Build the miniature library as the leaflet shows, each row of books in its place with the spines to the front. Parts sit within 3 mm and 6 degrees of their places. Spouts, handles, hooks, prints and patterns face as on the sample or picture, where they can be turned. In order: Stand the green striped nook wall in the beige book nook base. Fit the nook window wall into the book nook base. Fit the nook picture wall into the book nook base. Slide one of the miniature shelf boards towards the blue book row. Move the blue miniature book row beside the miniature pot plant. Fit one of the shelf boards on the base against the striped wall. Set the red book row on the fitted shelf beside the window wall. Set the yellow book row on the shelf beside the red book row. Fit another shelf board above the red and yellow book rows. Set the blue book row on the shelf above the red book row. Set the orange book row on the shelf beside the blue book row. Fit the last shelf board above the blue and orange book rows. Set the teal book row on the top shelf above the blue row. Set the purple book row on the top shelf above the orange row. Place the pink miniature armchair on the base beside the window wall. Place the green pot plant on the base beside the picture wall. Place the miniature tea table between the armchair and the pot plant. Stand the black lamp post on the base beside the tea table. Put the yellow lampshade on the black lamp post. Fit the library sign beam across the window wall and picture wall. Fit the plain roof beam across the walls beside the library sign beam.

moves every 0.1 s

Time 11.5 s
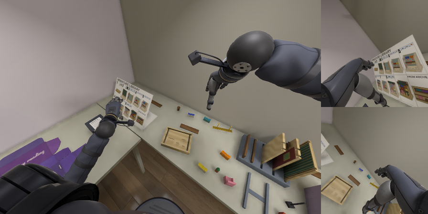C544 R548564331500600500531500595096t515488623i521606624m504606625r487607622l472604602e611533271 L439614364492577564509564424096t515512623i521394624m504394625r487393622l472396602e408625250 E518544

hold
hold
hold
hold
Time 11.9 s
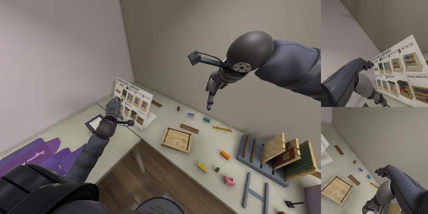C544 R548564331500600500531500595096t515488623i521606624m504606625r487607622l472604602e611533271 L439614364492577564509564424096t515512623i521394624m504394625r487393622l472396602e408625251 E518544

hold
hold
hold
B500500500 E495503
E475512
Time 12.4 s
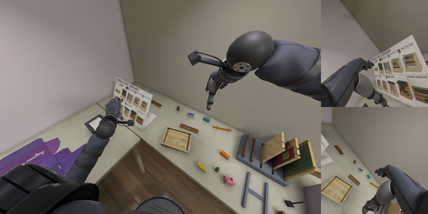C544 R548564331500600500531500595096t515488623i521606624m504606625r487607622l472604602e611533272 L439614364492577564510564424096t515512623i521394624m504394625r487393622l472396602e408625250 E518544

E450524
E432532
E436530
E458520
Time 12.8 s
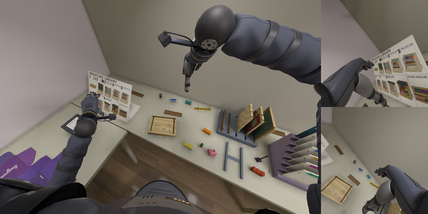C550 R522562341500600500508500600096t515488623i521606624m504606625r487607622l472604602e598530298 L408612348477577560527564428096t515512623i521394624m504394625r487393622l472396602e405622230 E504550

hold
hold
hold
hold
hold
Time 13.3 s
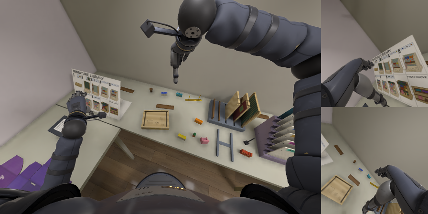C552 R514561343500600500500500600096t515488623i521606624m504606625r487607622l472604602e592530306 L400611342473577558532564430096t515512623i521394624m504394625r487393622l472396602e406622224 E500552

hold
R509503500500504500500t500505501i500495501m500494500r500494500l500496502
R519507501500508500500t500512501i500488501m500488500r500488500l500491505
R532512501500512500500t500512501i500487501m500488500r500488500
